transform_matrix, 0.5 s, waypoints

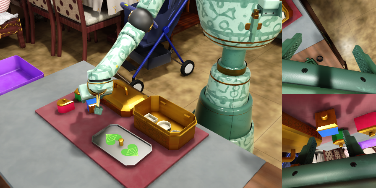R 218 -593 65, -60 -24 -77, 37 -93 1, 57. L 348 -22 356, 0 0 -100, 0 100 0, 110. Base. Camera 1198 -446 750, -82 3 -57, 4 100 -1
right matrix: 0.714 0.369 -0.596 0.218 0.279 -0.930 -0.241 -0.593 -0.642 0.005 -0.766 0.065; gripper: 0.057
left matrix: -1.000 -0.001 -0.001 0.348 -0.001 1.000 0.001 -0.022 0.001 0.001 -1.000 0.356; gripper: 0.110
base: 0.000 0.000 0.000

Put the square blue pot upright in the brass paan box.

right matrix: 0.709 0.370 -0.600 0.217 0.285 -0.929 -0.236 -0.594 -0.645 -0.004 -0.764 0.027
left matrix: -1.000 -0.001 0.000 0.348 -0.001 1.000 0.001 -0.023 0.000 0.001 -1.000 0.356
